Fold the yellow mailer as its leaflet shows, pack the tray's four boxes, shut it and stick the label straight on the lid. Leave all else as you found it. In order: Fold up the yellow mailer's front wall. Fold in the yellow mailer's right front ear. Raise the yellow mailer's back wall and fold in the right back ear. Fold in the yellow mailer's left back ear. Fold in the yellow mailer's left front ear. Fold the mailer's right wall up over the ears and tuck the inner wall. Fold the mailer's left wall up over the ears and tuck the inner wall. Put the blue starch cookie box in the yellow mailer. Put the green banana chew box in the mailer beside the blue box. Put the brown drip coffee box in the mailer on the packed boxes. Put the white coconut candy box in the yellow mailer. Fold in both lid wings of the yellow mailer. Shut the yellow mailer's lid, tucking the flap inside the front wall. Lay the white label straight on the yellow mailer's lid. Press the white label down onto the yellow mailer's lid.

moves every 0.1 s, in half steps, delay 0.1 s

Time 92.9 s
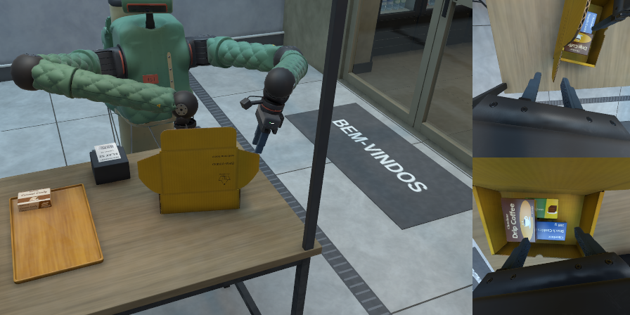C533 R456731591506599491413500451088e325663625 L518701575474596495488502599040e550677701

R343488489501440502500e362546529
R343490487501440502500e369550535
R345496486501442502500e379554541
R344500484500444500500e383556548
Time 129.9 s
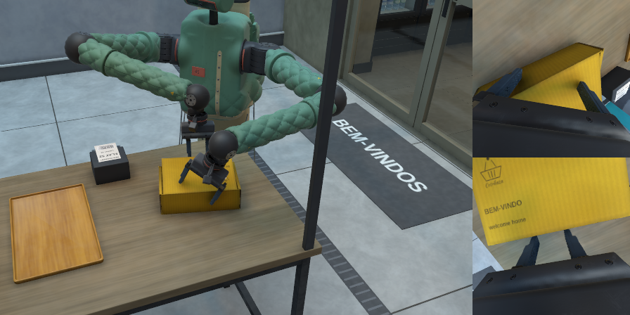C533 R470736615503598479401500486051e361663691 L471744575461591516416458535110e585695654

R489480525 L499520504
R488482521 L499518504
R492488513 L499512504
R496494508
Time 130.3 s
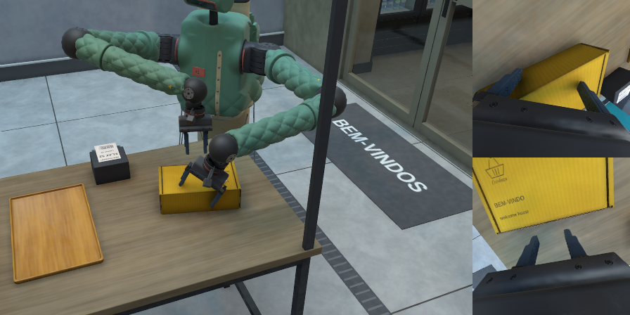C533 R468733619503598479401500486051e358661694 L471746575460590516416457534110e585696654

hold
hold
R454478473490486507480 L500472500e479492492
R409460445480472515500 L499436496e475474493
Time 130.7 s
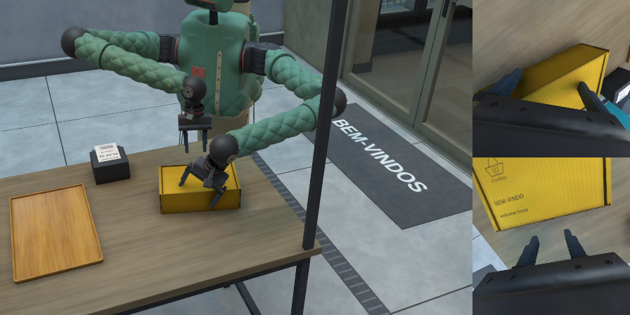C533 R467733619502598479401499485051e356661695 L471746575460590516417457534110e585696654

R379454444473466521500 L497408497e473462494
R377462462470462524500 L496408499499496496460e473462496
R380474477467454527500 L495422506497482484460
R386486490462448531500e417504562 L492438515497464470460
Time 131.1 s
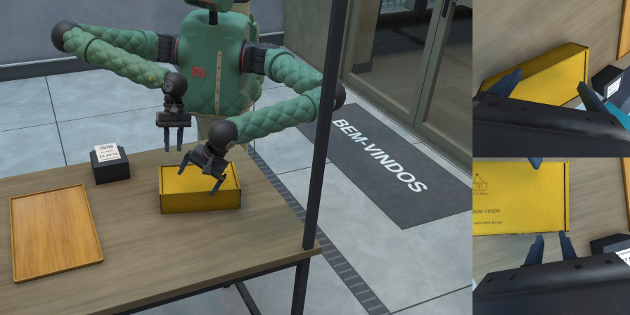C533 R443725608496591460410479462031e341658706 L471730574462591515415459532110e583685654

R386494505460448532500e408510573 L490450520496454459500
R384496518460448532500e397522585 L490450522495452458460
R388502536462450531500e394536595 L489452525495454458460
R395504552463452529500e395544605 L490454522494456462500
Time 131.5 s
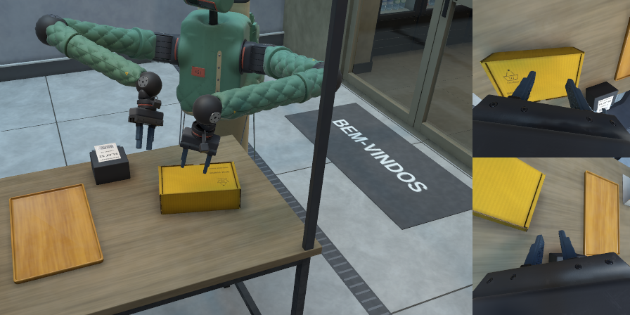C533 R419724610497575434437448443031e320660725 L469719578486599503401486503039e575668656

R403508573468456525500e398552614 L494470514497470476500
R413510589474462523500e403556623 L498486507499488490500
R423512602475466521500e410558633
R431512608475468521500
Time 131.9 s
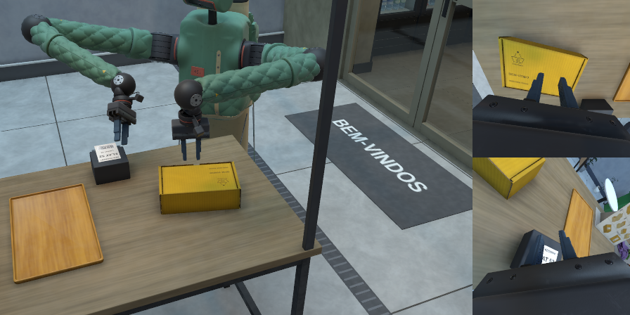C533 R400726625507559420466426442031e298670753 L468715580501600500401501485030e570663656

R434512609476468518500
R437512604478470517500
R437514600478470517500
R442514594477468520500
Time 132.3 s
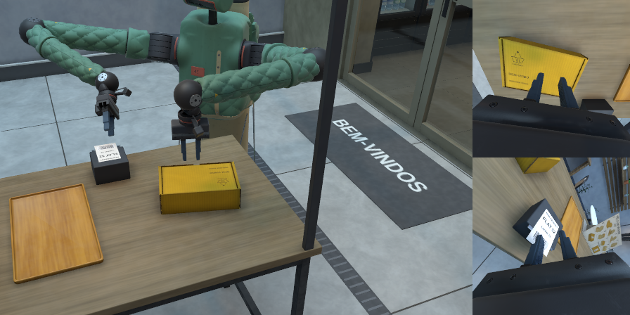C533 R385729648519546413489413451031e284686786 L467714580501600500401501486030e569663656

R455520571478470517500
R477524528483476514500
R499532484488482510500
R517540448492488507500e505492429
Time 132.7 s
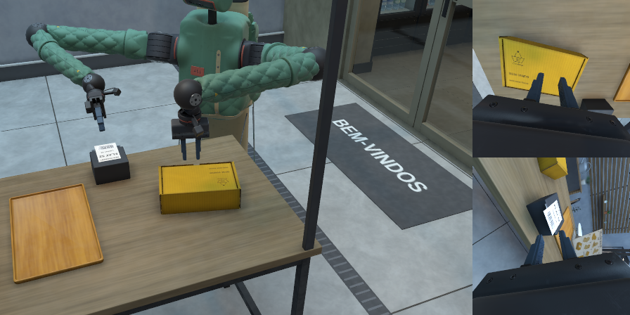C533 R377734659531537412508407464031e282696802 L468714580500600500401500486030e570663656

R523532447494492506500
R516514472
R503498497498498501500
hold
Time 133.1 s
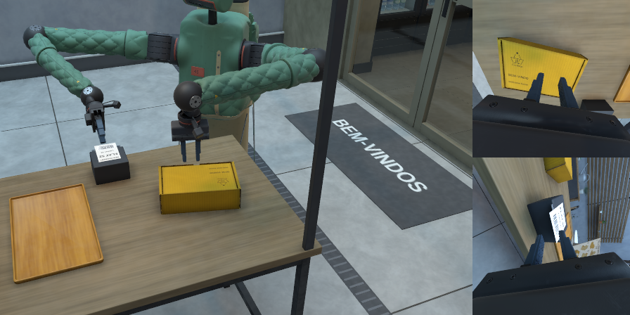C533 R380740650534535413513406468031e282695794 L467715580500600501401501486030e569663656

hold
hold
hold
hold
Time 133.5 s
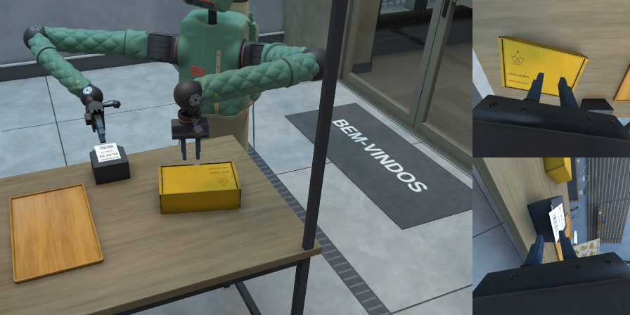C533 R380740650535534413513406468031e282695794 L468715580500600500401500486030e569663656

R504496501 L504498501
L506498500
L506500500
hold
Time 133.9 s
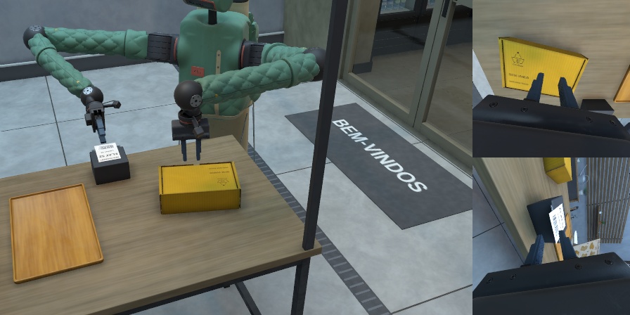C533 R380740650535534413513406468031e282695793 L468715580500600500401500486030e570663656

hold
hold
R511500482
R519504460
